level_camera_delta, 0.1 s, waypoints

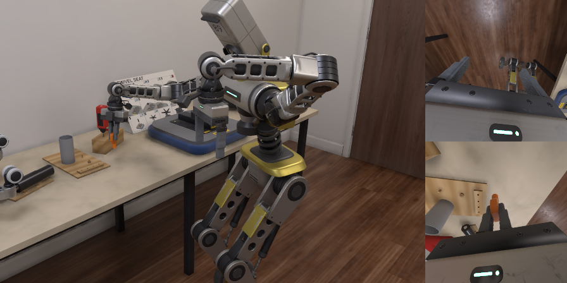R -416 719 1787, -7 98 -20, 94 0 -35, 13. L 3 442 1059, 0 100 0, -45 0 89, 110. Base. Camera 1528, 1 38 93, 100 -2 0

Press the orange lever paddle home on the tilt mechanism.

R500500499500501500487 L501500499500500500500 B483501472
